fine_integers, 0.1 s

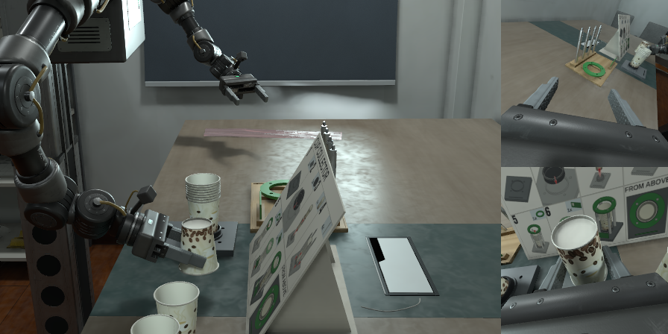R 293 -499 91, 91 1 -40, 0 -100 -1, 61. L 426 324 194, 40 -86 -31, -91 -42 2, 88. Base. Camera 352 -1556 625, 4 94 -33, 100 -4 -1
29334,-49938,9115,-26237,56,-17102,6077,42642,32399,19405,18019,-11353,12880,8802,0,0,0

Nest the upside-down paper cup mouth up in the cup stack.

29331,-49355,10278,-25548,792,-17081,6020,42646,32414,19408,18021,-11356,12881,8802,-1,6,-1
